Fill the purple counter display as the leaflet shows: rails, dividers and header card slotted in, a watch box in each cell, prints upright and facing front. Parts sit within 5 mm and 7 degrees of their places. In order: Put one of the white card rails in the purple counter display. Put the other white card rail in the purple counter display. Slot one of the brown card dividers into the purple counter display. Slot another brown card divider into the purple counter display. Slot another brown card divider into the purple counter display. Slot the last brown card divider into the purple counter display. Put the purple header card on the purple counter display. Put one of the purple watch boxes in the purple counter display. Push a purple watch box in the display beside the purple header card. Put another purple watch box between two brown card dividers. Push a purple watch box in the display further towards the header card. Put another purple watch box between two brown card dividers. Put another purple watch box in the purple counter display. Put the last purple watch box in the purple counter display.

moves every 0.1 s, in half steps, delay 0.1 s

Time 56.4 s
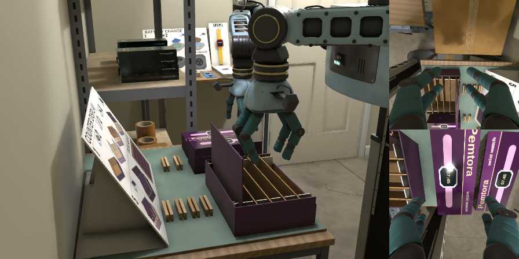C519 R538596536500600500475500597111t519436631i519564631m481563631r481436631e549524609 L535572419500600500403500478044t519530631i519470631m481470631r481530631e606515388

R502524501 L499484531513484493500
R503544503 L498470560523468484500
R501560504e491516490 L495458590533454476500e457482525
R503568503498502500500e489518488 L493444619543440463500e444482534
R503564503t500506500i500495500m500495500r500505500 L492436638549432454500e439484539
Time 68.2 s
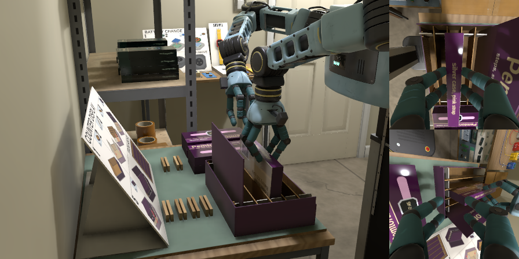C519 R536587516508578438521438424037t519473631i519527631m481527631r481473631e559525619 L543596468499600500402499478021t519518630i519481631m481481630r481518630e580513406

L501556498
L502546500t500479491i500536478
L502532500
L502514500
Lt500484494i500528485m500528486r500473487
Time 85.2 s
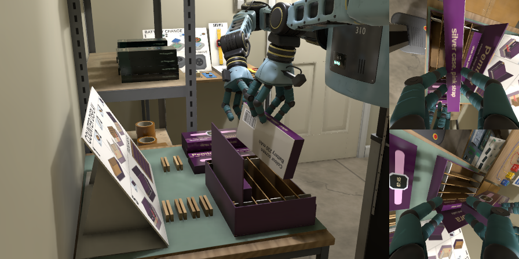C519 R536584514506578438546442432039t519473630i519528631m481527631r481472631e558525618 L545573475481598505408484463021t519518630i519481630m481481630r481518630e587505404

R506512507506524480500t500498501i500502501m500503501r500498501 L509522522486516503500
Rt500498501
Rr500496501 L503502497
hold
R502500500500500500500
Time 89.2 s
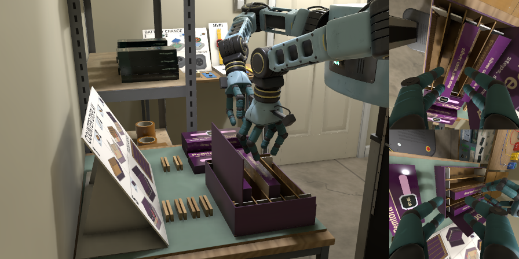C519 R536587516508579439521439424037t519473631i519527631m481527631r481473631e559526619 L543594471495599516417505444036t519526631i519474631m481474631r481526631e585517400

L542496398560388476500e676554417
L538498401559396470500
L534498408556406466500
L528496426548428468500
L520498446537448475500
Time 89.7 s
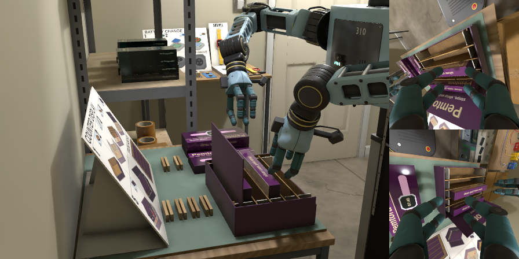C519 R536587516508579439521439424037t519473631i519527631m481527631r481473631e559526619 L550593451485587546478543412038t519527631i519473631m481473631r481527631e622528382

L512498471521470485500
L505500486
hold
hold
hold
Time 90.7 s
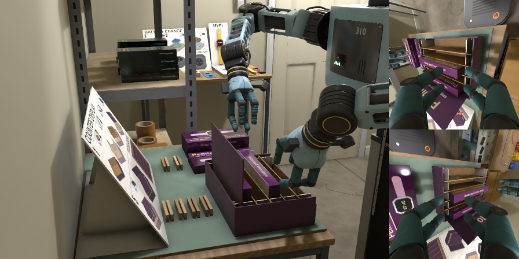C519 R537590513508579439521439424037t519473631i519527631m481527631r481473631e556526616 L552594444481579559512561422038t519527631i519473631m481473631r481527631e631532382

R518562438 L497542530
R518550446498500499500e452504437 L497534531
R514534456e463500449 L497524531
R511518469498500500500e474498461 L496512528
R507506478e484502475 L497504523
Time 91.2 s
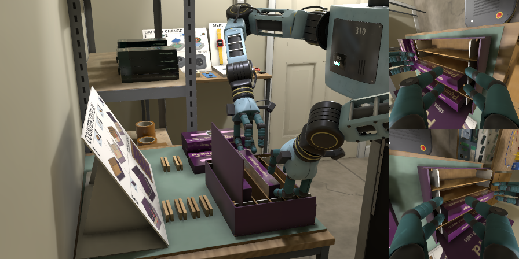C519 R540603499509579439521438424037t519473631i519527631m481527631r481473631e544527603 L551604451482578559513562422038t519527631i519473631m481473631r481527631e623532382

R507500486 L500500516
R504498493 L500498510
R503488495 L501488506
R501476498r500503500 L501474504
R502456500 L501456504
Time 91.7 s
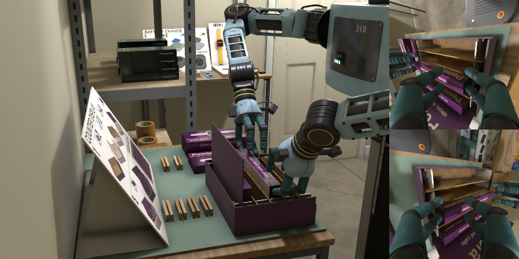C519 R541603497508579439521439424037t519473631i519527631m481527631r481469632e542527600 L551603453482579559513561422038t519527631i519473631m481473631r481530631e620531382

R502442501r500506499 L501442504r500495500
R504432501500500500500r500507499 L501432504r500494500
R504430499 L501430504r500493500
R502436500r500508499 L500436502
R500444498 L500446502500502502500r500492499
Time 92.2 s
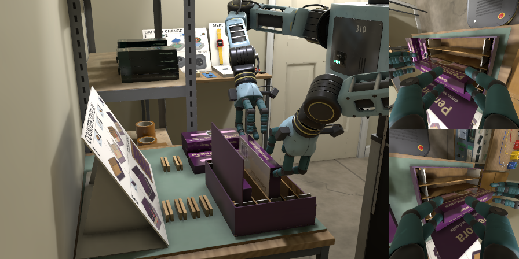C519 R541590497508579439521439423037t519473631i519527631m481527631r481469631e544523603 L550590453481579559513561422038t519527631i519473631m481473631r481531632e624529382

R498464499498498509500r500509499 L497464503500502508500r500491499
R495482497495498515500 L492482502497502515500
R491496498493498522500r500510498e505490503 L490494502497500523500r500490498
R489502496494500526500 L490500500496500528500r500489498
R491504496493500524500r500511498 L490502502496502526500
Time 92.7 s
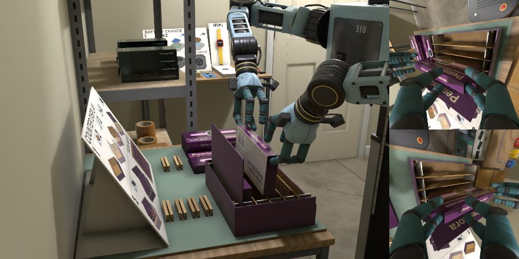C519 R539585497501578438526440425037t519473631i519527631m481527631r481470631e546520604 L548585453474578558507561421038t519527631i519473631m481473631r481530632e627529382

R495502495494500520500 L492502502496502519500r500489498
Rr500511498 L495502503497502513500r500489498
R500500498 Lr500488498
R500500500499498502500r500512498
R502498500 Lr500487498
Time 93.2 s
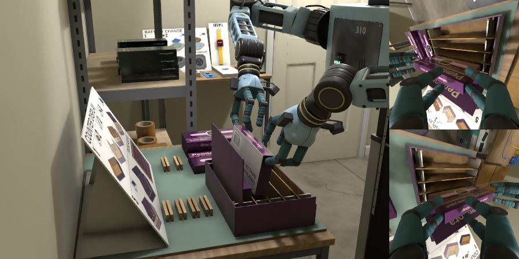C519 R537585497492577436532441426037t519473631i519527631m481527631r481471631e546520604 L547586452466576556501559420038t519527631i519473631m481473631r481529631e629530382

Rr500512498 Lr500487497
R503498497r500512498e498512500
R505502497499498504500r500513498e499532502 L503502503501500504500
R505504497497498507500e500550508 L505506505501502506500r500488497e504502501
R505510497497500507500 L505512505501502506500
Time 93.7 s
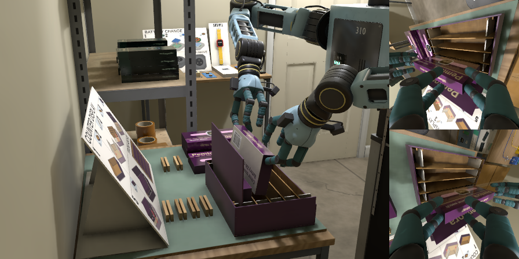C519 R537586497492577436533442426037t519473631i519527631m481527631r481471631e546521605 L547586452465576556501559420038t519527631i519473631m481473631r481528631e630531382

R504512499r500513498e499534506 L503514505r500488498
R504514499e498522500 L503512505
R506508499r500514498e500522498 L503508505
R510504498r500513497e500520498 L506502507
Re500520500 L508502508
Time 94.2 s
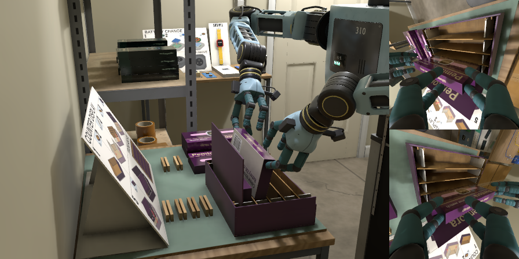C519 R537588497489576436534442426037t519473631i519527631m481527631r481473631e547529606 L547589452464575556499560420038t519527631i519473631m481473631r481527631e631531382

R501502498501498494500r500513497 L501502506501502494500
R493506496503498485500 L491506504503502487500
R482512492503498479500 L480510501505502478500r500487498
R475516491504498474500 L475516500507502476500
R475520491503498477500 L475520500507500476500
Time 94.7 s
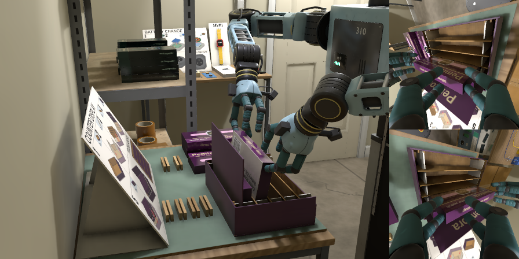C519 R537589497495578438530442425037t519473631i519527631m481527631r481473631e546531606 L546590452469576557503560420038t519527631i519473631m481473631r481528631e627530382

R482524492504498481500 L480524501506500480500
R490534494501498487500 L488532503
R499542496 L495544505
R503550497 L499550506
R503550497 L501550506
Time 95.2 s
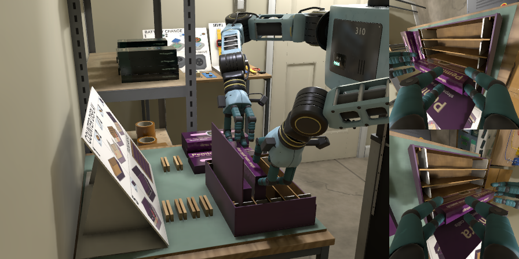C519 R533596496505580440522440423037t519473631i519527631m481527631r481473631e543533602 L542597451479578559512562422038t519527631i519473631m481473631r481528631e618530383

R503538497r500512498 L501538506r500486497
R504522499 L503522503
R502508508 L505508495
R500500518e507492513 L509500486
R506486525e513490522 L516486480
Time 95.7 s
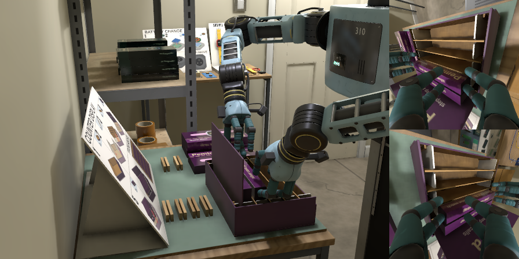C519 R532604496505579439522440423037t519473631i519527631m481527631r481475631e543537601 L543604450479578559511562422038t519527631i519473631m481473631r481523631e616531383

R512472532e520484530 L524470482500502500500r500493498
R516458541504500501500r500501500 L530448497500504500500r500502500
R513454554509500502500r500492501 L527432518498506499500r500509502
R491470574519500502500r500490502 L510426551497510497500r500511502
R463492595529500501500t500496500i500505500m500505500r500487501 L489426583495514495500t500503500i500497500m500497500r500511502e433460512
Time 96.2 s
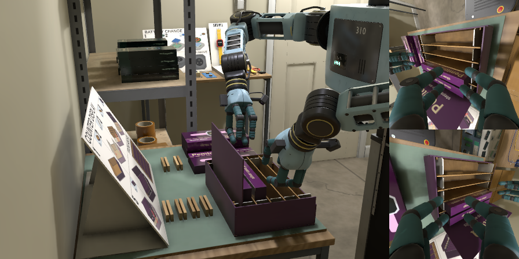C519 R534598504505580441523441422038t519473631i519527631m481527631r481482630e548533608 L547597448480578559510562422038t519527631i519473631m481473631r481519629e623531382

R437510618539500501500t500484500i500516500m500517500r500479501 L471422612492520494500r500508501e388442529
R423516633546502502500t500473500i500527500m500528500r500470500 L461416629492524492500
R419518643550502503500t500471500i500532500m500532500r500466500 L459412639492524492500
R420518646552502504500t500479499i500524499 L460408643494524493500
R423518642550502505500t500488499m500513499e502488501 L463410640494524493500
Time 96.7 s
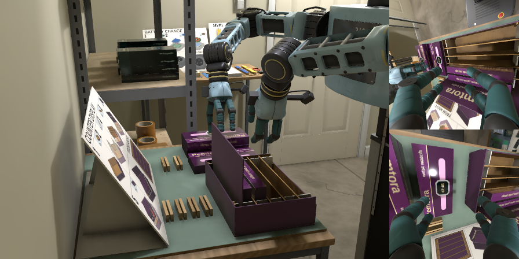C519 R520599532503595468523468408095t519444632i519555632m481555632r481445632e554530615 L540578474494583556501556417043t519530631i519470631m481471631r481530631e601519389

R429516634548502503500e497488497 L464412634495524495500
R440514611540502503500e494486493 L469426614497520495500
R454510583531502503500e492492492 L476442590499516496500
R473506550521502503500 L487462557
R489500523 L494478528500504500500
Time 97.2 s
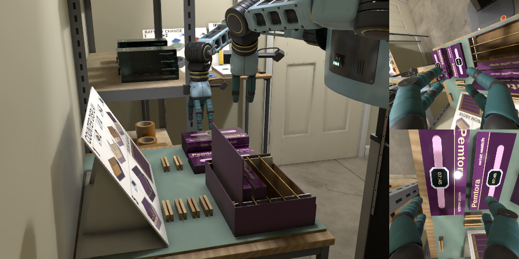C519 R506603558501600496522496403111t519436631i519564631m481563631r481436631e555528616 L533562500507585552490553416043t519530631i519470631m481471631r481530631e579509410

R499500506
hold
hold
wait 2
R502498500
L503500495
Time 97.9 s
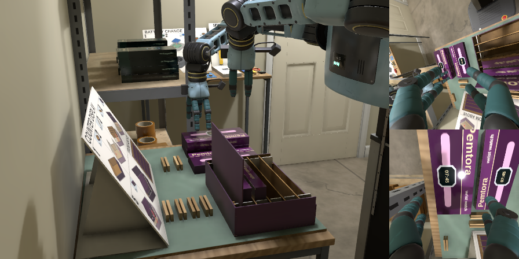C519 R505603560500600499522499402111t519436631i519564631m481563631r481436631e554528615 L533560502507585552489553416043t519530631i519470631m481471631r481530631e577508413

hold
hold
hold
hold
R502508500
R502522500
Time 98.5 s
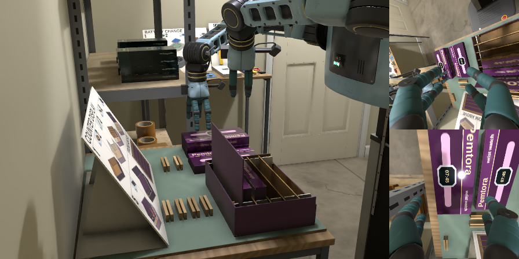C519 R505603560500600499522499402111t519436631i519564631m481563631r481436631e554528615 L533560502507585552489553416043t519530631i519470631m481471631r481530631e577508413

R504544499502500501500
R504560499
R504568499
R504562501t500506500i500494500m500495500r500506500
R502544501t500512500i500488500m500489500r500512500
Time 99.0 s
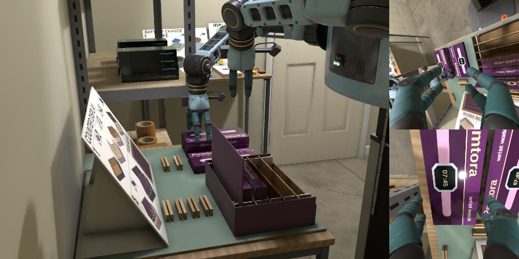C519 R505615560500600501522500402111t519436631i519564631m481563631r481436631e553531614 L533560502507585552489553416043t519530631i519470631m481471631r481530631e577508413

R504524499t500512500i500488500m500489500r500512500
Rt500510500i500490500m500490500r500511500
R504500499t500504501i500492502m500494502r500506502
R502492500t500515502i500474502m500476502r500524502
R502480500t500527501i500457499m500459499r500541499
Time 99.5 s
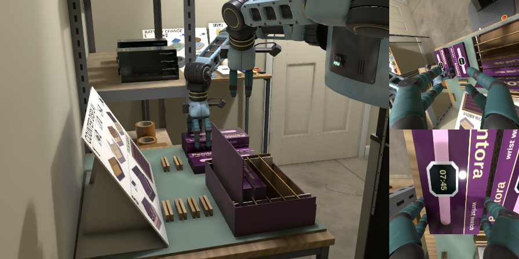C519 R505619560500600500522500402093t519446631i519555631m481555631r481445631e552533613 L533560502507585552489553416043t519530631i519470631m481471631r481530631e577508413

R503456497498502500500t500530500i500454496m500455497r500545497
R506432490494502501500
R509426475484506502500r500544496
R513436460472510503500
R517440441457514502500
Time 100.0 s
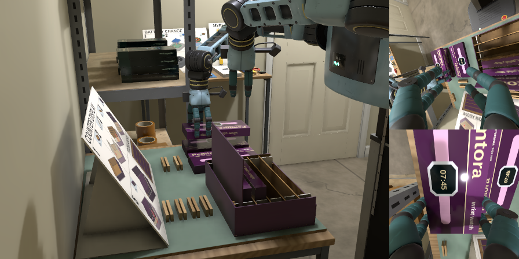C519 R506608557498600494520495402088t519448631i519552632m481552632r481447632e554531615 L533560502507585552489553416043t519530631i519470631m481471631r481530631e577508413

R520438427447518502500
R524434418438520500500
R525434414434520499500
R526432412432518498500
R524432410431518496500
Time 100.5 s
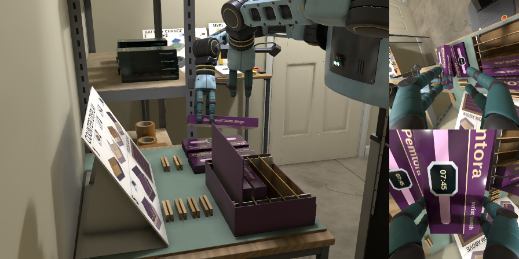C519 R510595540494589455507456411088t519448631i519552632m481552632r481447632e562531622 L533560502507585552489553416043t519530631i519470631m481471631r481530631e577508413

R524434412433516493500e517504512
R521438417437514492500
R518448430445512494500
R516460447458508496500
R511476467472506496500
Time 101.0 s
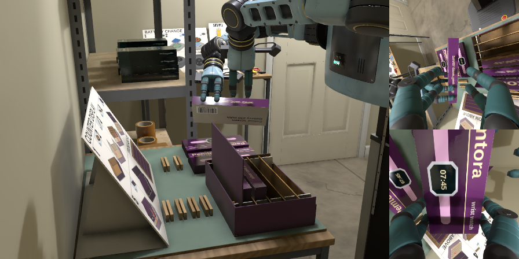C519 R514581522490561421495421439088t519448631i519552632m481552632r481447632e566532624 L533560502507585552489553416043t519530631i519470631m481471631r481530631e577508413

R508486482485502497500
hold
hold
hold
hold
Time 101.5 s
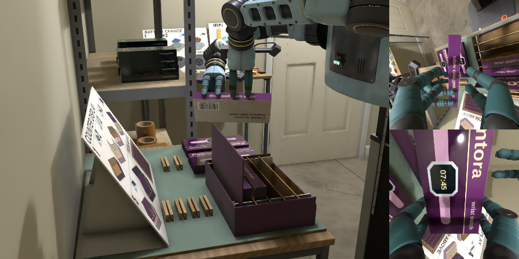C519 R515579519489553416493415447088t519448631i519552632m481552632r481447632e566533624 L533560502507585552489553416043t519530631i519470631m481471631r481530631e577508413

hold
hold
R503498497
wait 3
L503506503
L504514507500502500500
L506526515
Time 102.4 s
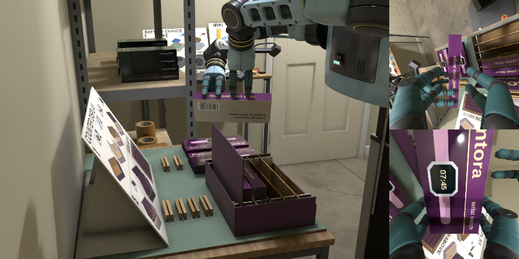C519 R515579518489553416494415447088t519448631i519552632m481552632r481447632e566533624 L533560502507585552489553416043t519530631i519470631m481471631r481530631e577508413

L507536521
L507540523500502502500
L507538521t500494500i500506500m500506500r500494500
L506526515t500488500i500512500m500512500r500488500
L506514507t500488500i500512500m500513500r500488500
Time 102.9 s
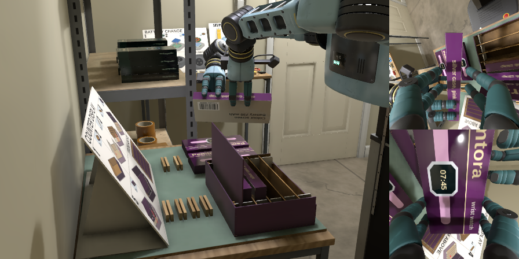C519 R515579519489553416494415447088t519448631i519552632m481552632r481447632e566533624 L533568506507585552488552416041t519528631i519471631m481471631r481529631e574510416

L504504501t500489500i500512500m500512500r500488500
Lt500495498i500507498m500508497r500493497
Lt500486493i500522490m500523489r500479490
Rt500522501i500467499m500468499r500533499 L502500500t500477488i500534480m500535479r500466480
Rt500507501i500489501m500489501r500511501 L502500500t500475488i500536479m500537478r500464479
R504494507t500499500i500501500m500501500r500499500
R507478529t500497500i500503500m500503500r500497500 L503500497498502500500t500477489
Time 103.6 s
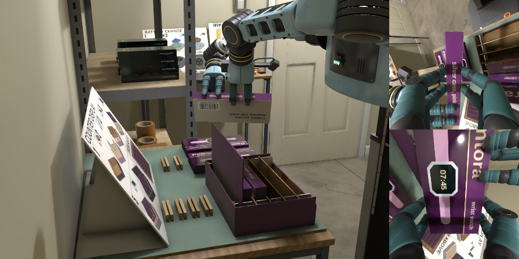C519 R515579518489553416494415447090t519447631i519553632m481553632r481447632e566533624 L534570508507585552488553416021t519518630i519481630m481481631r481518630e573511417

R510464551t500496501i500504501m500504501r500496501 L504500493497504503500r500466480
R510460561502500500500t500490500i500509500m500510500r500491500 L512502481493512512500i500534480
R509468557506498501500m500507500r500493500 L518504465487526524500
R504482552523494503500t500495499i500505499m500505499r500495499 L529510440476546539500
R496498554543490506500 L536516417464564550500
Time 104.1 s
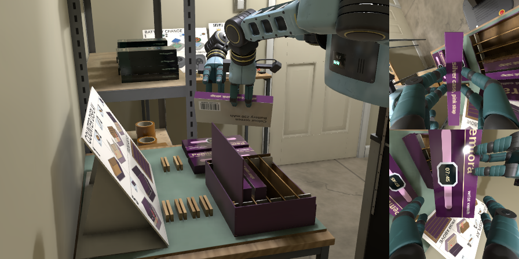C519 R516573528489554417494416446109t519436631i519562632m481562632r481437632e575532629 L535570505505587548478548415021t519518630i519481630m481481631r481518630e574510415

R489520556564484510500m500501499 L542520402455580554500
R484542553577478511500 L546522392446590552500
R482562535584474509500 L548524392441594547500
R483574514588472506500e393478431 L547522396439592539500
R486578491589472502500e375474404 L540520410447578527500
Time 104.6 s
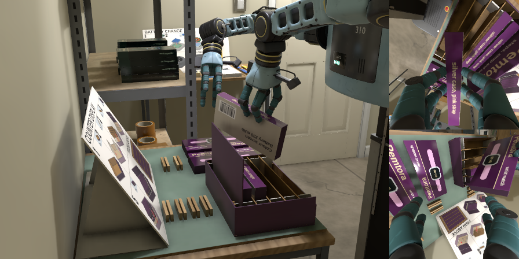C519 R514577539493581441505442419111t519436631i519564631m481564631r481436631e569531626 L542575487491597523427509432021t519518630i519481630m481481631r481518630e583504407

R489578472586472500500 L530514429455562519500
R494578458566478499500 L520508454469538509500
R499574451543486500500 L512504474482522504500
R501572451
R503570454
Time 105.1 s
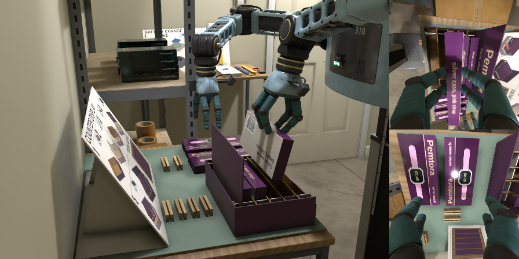C519 R512595537501600495523495403111t519436631i519564631m481564631r481436631e546528605 L548579470478598497405478477021t519518630i519481630m481481631r481518630e589501404

R501560463 L504498501
R502550475
R501532485
R501518494
hold
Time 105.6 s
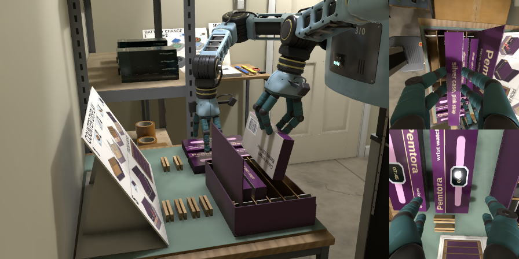C519 R511608529501600501525500403111t519436631i519564631m481564631r481436631e540532596 L549579469478598496405478480021t519518630i519481630m481481631r481518630e589501404

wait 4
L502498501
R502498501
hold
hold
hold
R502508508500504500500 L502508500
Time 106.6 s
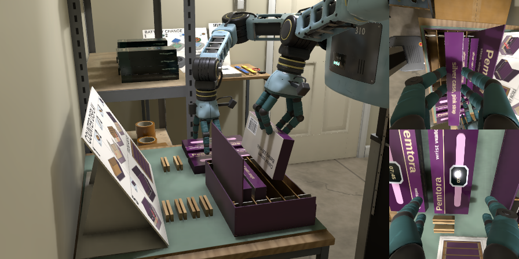C519 R511610528500600500525500403111t519436631i519564631m481564631r481436631e540533596 L549579469478598496405478480021t519518630i519481630m481481631r481518630e589501404

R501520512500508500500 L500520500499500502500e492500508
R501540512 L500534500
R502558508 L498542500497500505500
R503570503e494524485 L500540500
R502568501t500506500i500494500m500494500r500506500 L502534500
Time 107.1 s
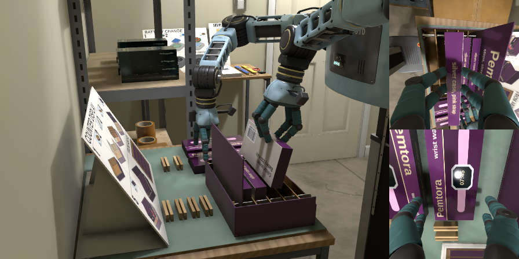C519 R511618530500600500521500402111t519436631i519564631m481564631r481436631e540535596 L548585469477597495405476480021t519518630i519481630m481481631r481518630e587502406

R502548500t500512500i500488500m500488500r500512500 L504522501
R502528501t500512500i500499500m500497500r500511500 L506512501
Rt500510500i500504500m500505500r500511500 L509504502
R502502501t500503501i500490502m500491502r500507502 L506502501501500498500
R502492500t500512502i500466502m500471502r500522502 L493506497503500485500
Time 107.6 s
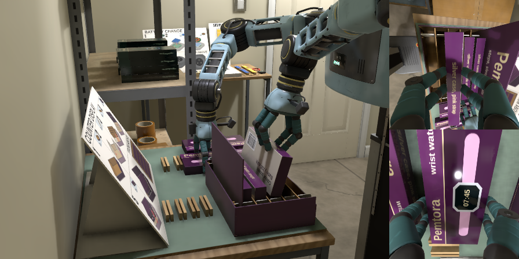C519 R511626530500600500521500402097t519449631i519562631m481561631r481448631e539539594 L549589469476597495405476480021t519518630i519481630m481481631r481518630e584504407

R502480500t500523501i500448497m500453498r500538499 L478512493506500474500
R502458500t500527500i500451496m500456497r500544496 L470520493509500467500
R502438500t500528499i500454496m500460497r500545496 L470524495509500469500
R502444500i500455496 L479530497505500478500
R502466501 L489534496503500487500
